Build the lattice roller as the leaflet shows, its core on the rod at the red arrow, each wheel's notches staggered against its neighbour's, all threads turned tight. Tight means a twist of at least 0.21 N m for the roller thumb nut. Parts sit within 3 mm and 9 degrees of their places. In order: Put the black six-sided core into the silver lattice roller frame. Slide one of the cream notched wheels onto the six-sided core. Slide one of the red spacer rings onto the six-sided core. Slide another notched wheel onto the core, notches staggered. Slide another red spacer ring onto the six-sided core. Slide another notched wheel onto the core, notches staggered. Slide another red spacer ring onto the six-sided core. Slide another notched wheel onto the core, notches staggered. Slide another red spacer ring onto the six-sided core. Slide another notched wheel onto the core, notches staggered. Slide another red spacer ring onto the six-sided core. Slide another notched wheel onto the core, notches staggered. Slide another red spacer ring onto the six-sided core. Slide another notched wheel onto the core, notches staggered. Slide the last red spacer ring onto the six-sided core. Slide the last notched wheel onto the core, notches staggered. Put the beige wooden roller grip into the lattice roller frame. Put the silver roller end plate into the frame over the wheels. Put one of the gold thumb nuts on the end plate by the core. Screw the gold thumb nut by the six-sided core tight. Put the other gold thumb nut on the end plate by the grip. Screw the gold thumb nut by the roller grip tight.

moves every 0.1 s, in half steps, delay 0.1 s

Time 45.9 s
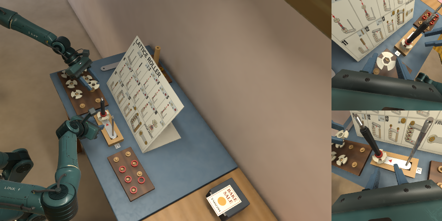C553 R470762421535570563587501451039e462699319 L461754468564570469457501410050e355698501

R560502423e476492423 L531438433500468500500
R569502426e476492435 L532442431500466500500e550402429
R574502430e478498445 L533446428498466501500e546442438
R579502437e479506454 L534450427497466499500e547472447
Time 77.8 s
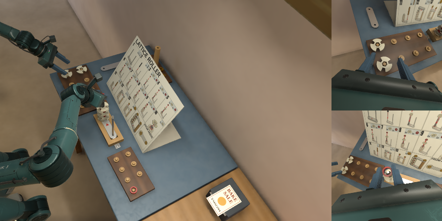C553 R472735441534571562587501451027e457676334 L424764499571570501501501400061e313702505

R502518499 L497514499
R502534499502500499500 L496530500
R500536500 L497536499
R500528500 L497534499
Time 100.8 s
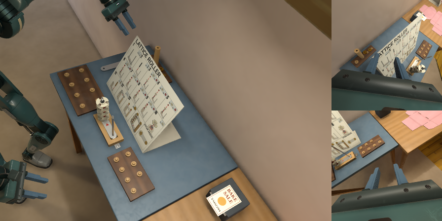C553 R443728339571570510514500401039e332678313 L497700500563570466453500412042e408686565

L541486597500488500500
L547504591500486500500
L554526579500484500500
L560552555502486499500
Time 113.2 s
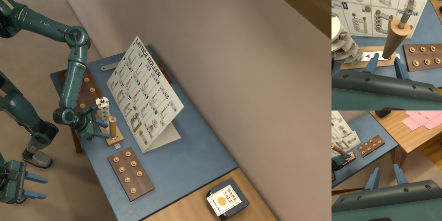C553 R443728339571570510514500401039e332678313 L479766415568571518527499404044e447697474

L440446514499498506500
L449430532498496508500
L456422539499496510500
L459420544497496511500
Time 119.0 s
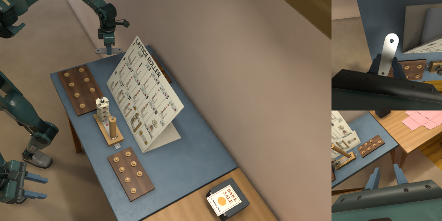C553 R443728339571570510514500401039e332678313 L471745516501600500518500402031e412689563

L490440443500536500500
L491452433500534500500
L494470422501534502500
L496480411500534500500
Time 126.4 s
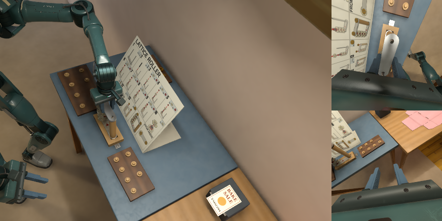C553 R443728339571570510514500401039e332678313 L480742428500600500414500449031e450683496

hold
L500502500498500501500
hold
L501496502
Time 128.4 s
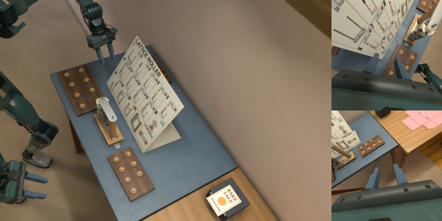C553 R443728339571570510514500401039e332678313 L474734490531590470430500429044e412689563

L526516595482486483500
L542524590483484480500e428516521
L560530578483484480500e460514511
L574532562483484477500
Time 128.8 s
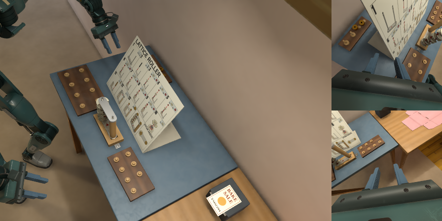C553 R443728339571570510514500401039e332678313 L479738509545582464437501422044e392693571

L586536550485484479500
L590536538486486481500
L593538529487486480500
L593538520488488481500
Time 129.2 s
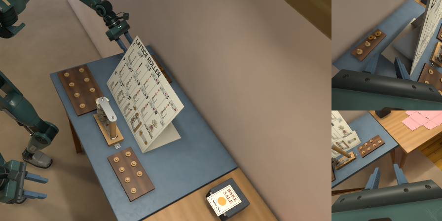C553 R443728339571570510514500401039e332678313 L499746522563567461447500415044e395693570

L582532508493490485500
L572528495496492490500
L567528482496496493500
L564526474497498495500
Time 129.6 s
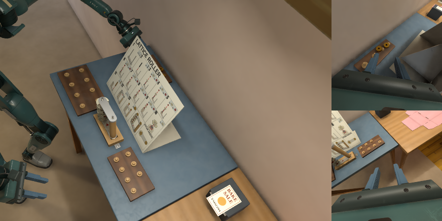C553 R443728339571570510514500401039e332678313 L517753524572558463453501412044e409692565

L561526469
L558524464
L557522462
L556522461
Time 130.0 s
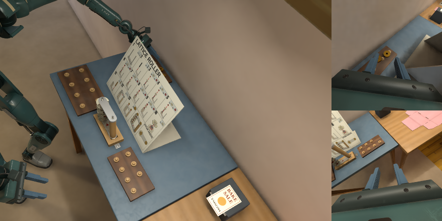C553 R443728339571570510514500401039e332678313 L530758517573557462454501411044e422695556

L551522464
L544518468
L526510481
hold
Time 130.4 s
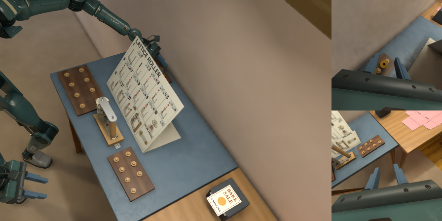C553 R443728339571570510514500401039e332678313 L541763510573557462454501411044e432701545

hold
hold
L500518500499498498497
L501534502
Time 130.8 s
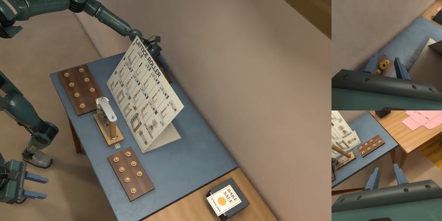C553 R443728339571570510514500401039e332678313 L541763510573557462454501411044e433702544

L501538502
L498536501
L499530498
L500524500
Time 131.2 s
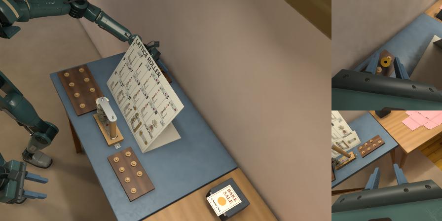C553 R443728339571570510514500401039e332678313 L541772510574556463455501411041e433708541

L500514500
hold
hold
L500500500499500498460
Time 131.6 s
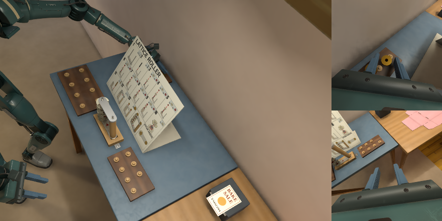C553 R443728339571570510514500401039e332678313 L541774510574556463455501411041e433711540

hold
L500500500500500500500
hold
L500496500
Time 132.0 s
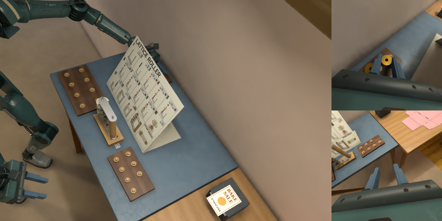C553 R443728339571570510514500401039e332678313 L541774510574556463455501411026e433711540

L500476500
L497454502
L480446510501500502500
L459448521e476434548
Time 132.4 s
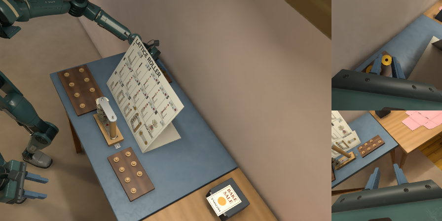C553 R443728339571570510514500401039e332678313 L540767511574556463455501411026e432707543

L437462532502500503500e456436558
L422476537503502505500e444450561
L417484537501502506500e435466559
Re500506500 L415486537501500506500e425482558
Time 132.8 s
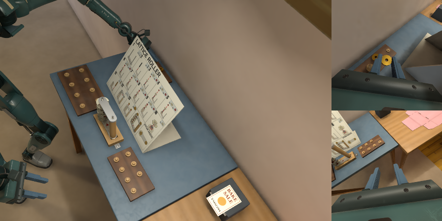C553 R443728339571570510514500401039e333677313 L525759517572559464454501411026e423694554

L413484535e414500556
L414482532502502503500
L412474522503502505500
L412470503504500507500
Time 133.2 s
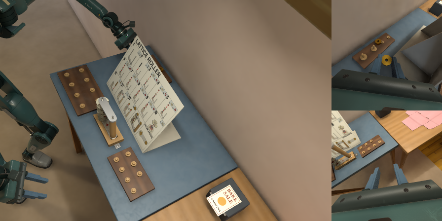C553 R443728339571570510514500401039e332678313 L506756525570561464454501411026e405693566

L413466481503500505500
L421462460503502505500
L430460440503502505500e454512510
L438460428503502505500
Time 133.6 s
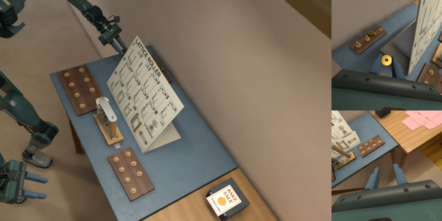C553 R443728339571570510514500401039e332678313 L490749520568564465454501411026e387694572

L448462420502502503500
L453466416502502503500
L461468411502502503500
L468470407
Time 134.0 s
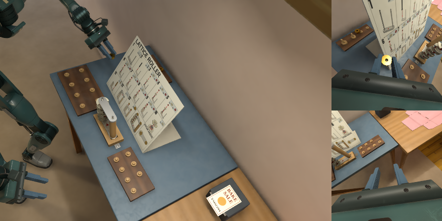C553 R443728339571570510514500401039e332678313 L477741503566567465453501412026e386695572

L476474404501502502500
L482478403
L486480398499502503500
L488482397
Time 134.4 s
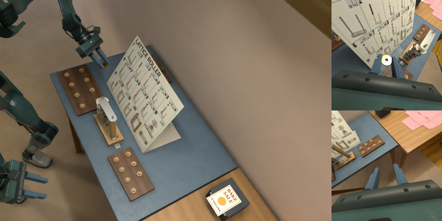C553 R443728339571570510514500401039e332678313 L472735478564568465452500412026e403691567

L490482398501502502500
L491482399e598464411
L491484402501500502500e587460406
L491488409e571468406
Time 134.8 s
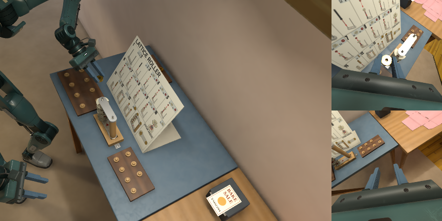C553 R443728339571570510514500401039e332678313 L470731458563569465451500413026e427684551

L492502430
L495516458
L497514480
hold
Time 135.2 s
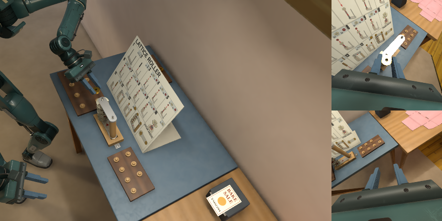C553 R443728339571570510514500401039e332678313 L469732441562570465451500413026e439681535

hold
hold
L518502491501500502500
L533506482
L530510484
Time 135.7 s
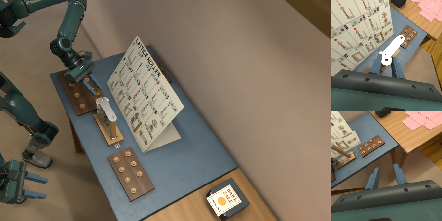C553 R443728339571570510514500401039e332678313 L469732441562570465451500413026e440681534

L518512491
L508512495
L502512499
L500514500
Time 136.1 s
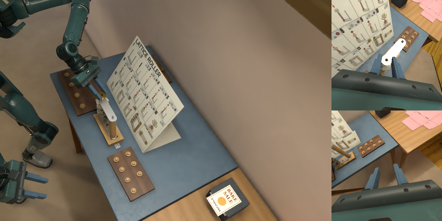C553 R443728339571570510514500401039e332678313 L475735438562570465451500413026e441682531

L498514501
L498508501
hold
hold
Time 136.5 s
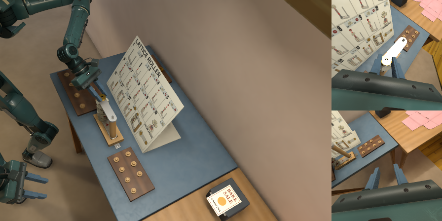C553 R443728339571570510514500401039e332678313 L475737438562570465451500413026e441683531

L498500501500500500516
L500498500
hold
hold
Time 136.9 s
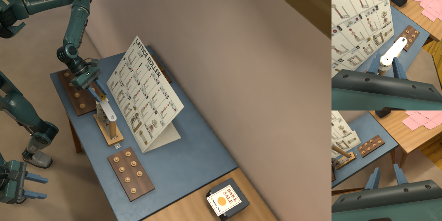C553 R443728339571570510514500401039e332678313 L475737438562570465451500413033e441684531

L500500500501500502500
L500502500506500510500
L500504500512500519500e505478485
L500504500515500524500
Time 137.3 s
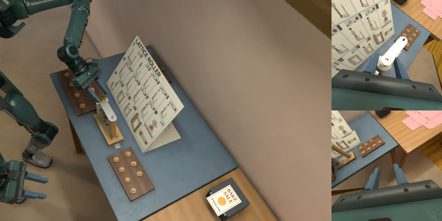C553 R443728339571570510514500401039e332678313 L475738438559573466451500413042e442683530

L498504501516500530500
L498502501518500533500
L498502501520500532500
L498502501520500532500
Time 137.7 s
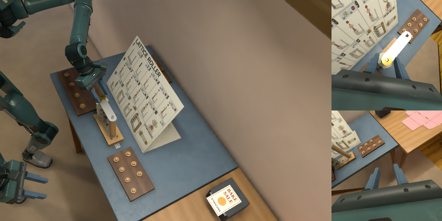C553 R443728339571570510514500401039e332678313 L475738438545586474451499413042e443678525

L498502501518500533500
L497502502518500533500
L497502502517496532500
L498500501515476528500
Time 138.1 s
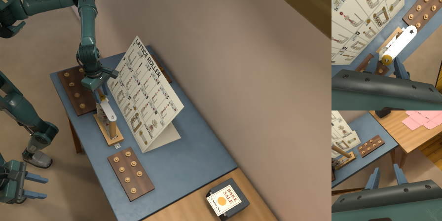C553 R443728339571570510514500401039e332678313 L474739438521597487451499413042e446677517

L498500501513454525500e506492461
L497500499505430516500
L500500500500412504500
L501500502500402500500
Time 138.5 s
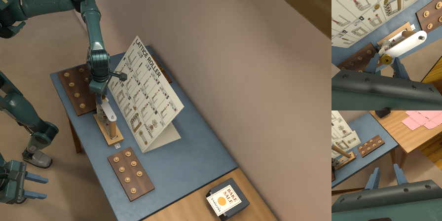C553 R443728339571570510514500401039e332678313 L473739438500600499482499402042e448676509

L500500500500402500500
L500500500500404500500
L500500500500404500500e498486497
L500500500500402500500
